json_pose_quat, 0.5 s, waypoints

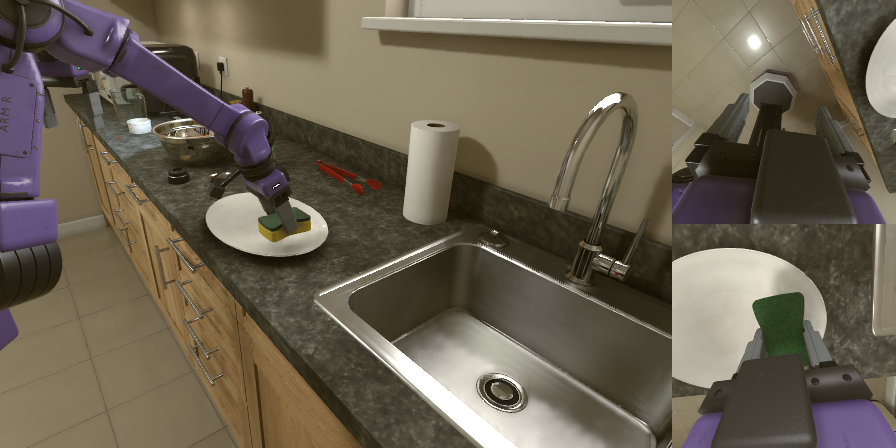R 463 -476 985, 25 -24 -94, -70 -72 0, 51. L 494 -34 1158, 0 0 -100, 0 -100 0, 94. Camera -273 -684 1364, 88 12 -45, 14 -99 2
{"right": {"position": [0.463, -0.476, 0.985], "rotation": [0.067, 0.912, -0.369, 0.167], "gripper": 0.051}, "left": {"position": [0.494, -0.034, 1.158], "rotation": [0.001, 1.000, 0.000, 0.000], "gripper": 0.094}}

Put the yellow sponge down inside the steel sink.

{"right": {"position": [0.425, -0.570, 0.989], "rotation": [0.039, 0.958, -0.225, 0.175], "gripper": 0.049}, "left": {"position": [0.494, -0.035, 1.158], "rotation": [0.000, 1.000, 0.000, 0.000]}}
